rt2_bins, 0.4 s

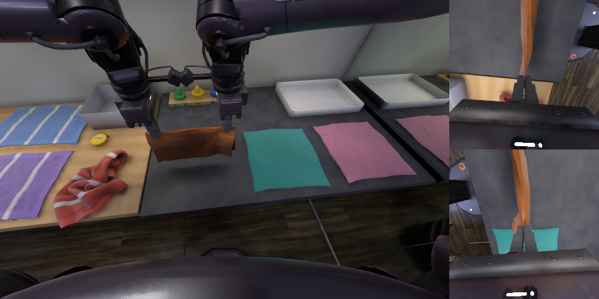R 459 -5 174, 0 0 -100, 99 14 0, 2. L 433 186 175, 0 0 -100, -99 -14 0, 2. Base. Head 0 52. Camera 130 1 494, 61 0 -79, 0 -100 0

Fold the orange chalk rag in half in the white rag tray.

0 147 119 129 129 119 134 255 142 118 128 129 120 134 255 128 128 128 128 128
